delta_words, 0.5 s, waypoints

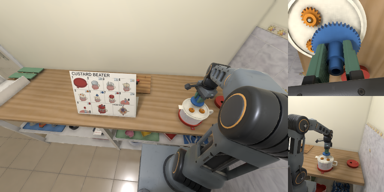R 327 450 365, 0 100 0, -15 0 99, 24. Base. Camera 627, 0 76 65, 100 0 0

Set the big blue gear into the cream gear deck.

R down 14 close 24 B500500500
